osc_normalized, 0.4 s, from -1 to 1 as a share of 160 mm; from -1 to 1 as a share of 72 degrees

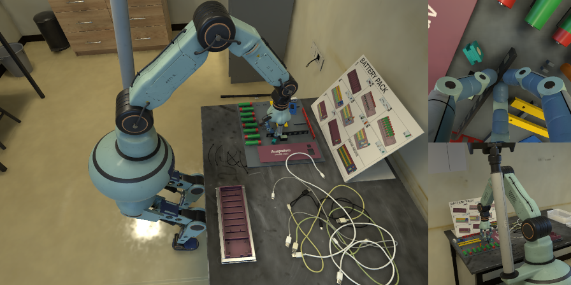R 483 76 32, 1 0 -100, -1 100 0, 7, tips 0 -12 147, 11 7 146, -7 6 148. Base. Camera 213 -659 880, 1 64 -77, 100 -6 -5

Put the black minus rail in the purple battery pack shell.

[0.000, 0.000, 0.000, 0.000, 0.000, 0.000, 1.00, 0.000, 0.077, -0.036, -0.091, -0.053, -0.046, 0.059, -0.038, -0.056, 0.000, 0.000, 0.000]
